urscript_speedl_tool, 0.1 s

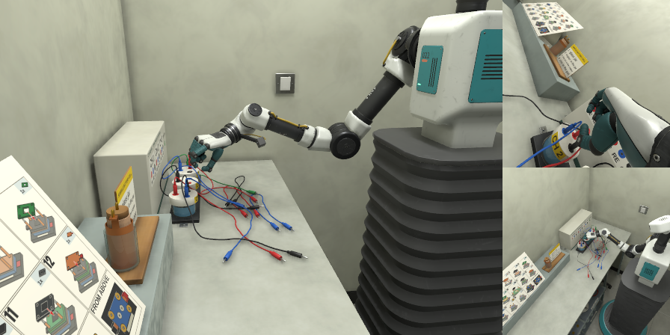R -160 358 1014, -51 82 -26, -48 -53 -70, 13, tips 17 28 106, 18 67 108, 6 43 74, -10 40 66, -21 39 59. Base. Camera 512, 0 33 95, 100 0 0

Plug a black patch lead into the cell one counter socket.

speedl(in_tool([-0.050, -0.108, -0.059, 0.35, 0.46, 0.85]), a=5)
rq_move(223)
set_thumb([0.000, 0.000, 0.000])
set_index([0.000, 0.000, 0.000])
set_middle([0.000, 0.000, 0.000])
set_ring([0.000, 0.000, 0.000])
set_little([0.000, 0.000, 0.000])
set_base([0.000, 0.000, 0.00])
